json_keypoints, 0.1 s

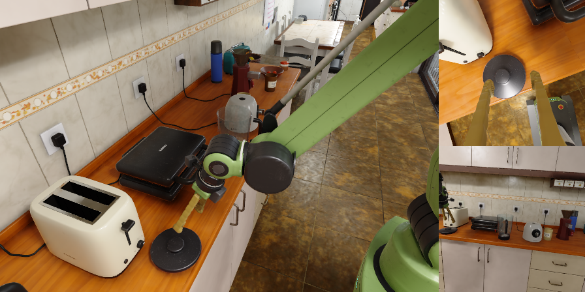R 593 221 124, 37 11 -92, 3 -99 -10, 76. Camera 219 593 728, 48 -66 -57, -81 -59 0
{"arm": {"points": [549.0, 208.2, 235.1, 591.5, 268.8, 129.1, 594.2, 173.2, 119.2]}}

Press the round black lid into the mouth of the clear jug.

{"arm": {"points": [545.1, 230.1, 209.0, 586.4, 289.2, 101.7, 600.3, 194.2, 97.7]}}
